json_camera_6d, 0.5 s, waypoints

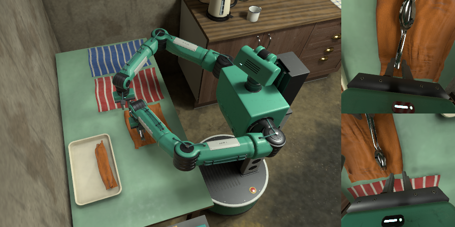R -254 -38 1604, -1 62 79, -96 22 -19, 23. L -160 95 1548, -1 59 81, 96 -22 18, 21. Base. Camera 2139, 2 -60 -80
{"right": {"position": [-0.254, -0.038, 1.604], "rotation": [0.288, 0.756, -0.587, -0.957, 0.218, -0.189], "gripper": 0.023}, "left": {"position": [-0.160, 0.095, 1.548], "rotation": [-0.281, -0.777, 0.563, 0.960, -0.221, 0.175], "gripper": 0.021}, "base": [0.000, 0.000, 0.000]}

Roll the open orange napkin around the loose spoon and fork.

{"right": {"position": [-0.250, -0.017, 1.606], "rotation": [0.288, 0.756, -0.587, -0.957, 0.218, -0.189], "gripper": 0.023}, "left": {"position": [-0.172, 0.096, 1.536], "rotation": [-0.281, -0.784, 0.553, 0.960, -0.221, 0.175], "gripper": 0.021}, "base": [0.000, 0.000, 0.000]}
